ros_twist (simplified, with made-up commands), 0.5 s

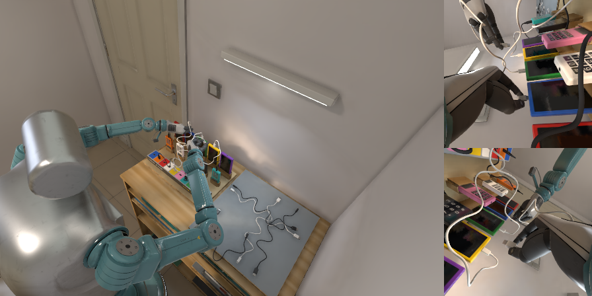R 654 14 1040, 96 1 -27, -1 100 0, 3, tips 16 34 124, 16 59 125, 6 45 63. L 715 172 993, 89 -6 -45, -11 93 -34, 0, tips 10 -37 123, 16 -56 126, 6 -45 63. Base. Camera 30 -517 1843, 58 39 -71, 63 -77 9

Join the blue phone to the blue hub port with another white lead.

right_twist: {linear: {x: 0.000, y: 0.000, z: 0.000}, angular: {x: 0.00, y: 0.00, z: 0.00}}
right_gripper: {position: 0.000}
right_thumb: {thumb_x: 0.000, thumb_y: 0.000, thumb_z: 0.000}
right_index: {index_x: 0.000, index_y: 0.000, index_z: 0.000}
right_middle: {middle_x: 0.000, middle_y: 0.000, middle_z: 0.000}
left_twist: {linear: {x: -0.003, y: 0.005, z: -0.003}, angular: {x: 0.00, y: 0.00, z: 0.00}}
left_gripper: {position: 0.000}
left_thumb: {thumb_x: 0.004, thumb_y: -0.013, thumb_z: -0.010}
left_index: {index_x: 0.003, index_y: 0.013, index_z: -0.010}
left_middle: {middle_x: 0.000, middle_y: 0.000, middle_z: 0.000}
cmd_vel: {linear: {x: 0.000, y: 0.000}, angular: {z: 0.000}}
